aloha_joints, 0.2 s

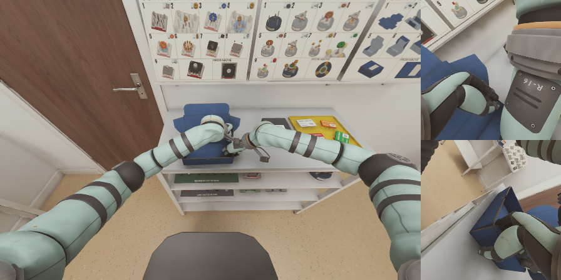R joints 57 51 -64 100 95 -52 -28, 473 -96 25, 24 0 -97, 1 100 0, 22, tips 12 22 104, 17 57 106, 4 57 106. L joints 56 13 -48 86 47 -80 75, 527 -88 73, 4 -24 -97, -95 31 -11, 1, tips 12 -34 104, 18 -47 105, 3 -47 105. Torso joints 285. Base. Head 0 45. Camera 111 0 550, 65 0 -76, 0 -100 0
[0.981, 0.224, -0.838, 1.499, 0.818, -1.399, 1.306, 0.01, 0.012, -0.034, 0.104, 0.018, -0.047, 0.105, 0.003, -0.047, 0.105, 0.992, 0.893, -1.119, 1.741, 1.663, -0.912, -0.492, 0.27, 0.012, 0.022, 0.104, 0.017, 0.057, 0.106, 0.004, 0.057, 0.106, 0.285, 0.000, 0.000, 0.000, 0.001, 0.780]

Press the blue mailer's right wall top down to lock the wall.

[0.972, 0.219, -0.851, 1.477, 0.797, -1.377, 1.298, 0.21, 0.003, -0.017, 0.105, 0.018, -0.047, 0.106, 0.003, -0.047, 0.105, 0.999, 0.897, -1.117, 1.745, 1.674, -0.919, -0.488, 0.28, 0.012, 0.022, 0.105, 0.017, 0.057, 0.106, 0.004, 0.057, 0.106, 0.284, 0.000, 0.000, 0.000, 0.001, 0.780]
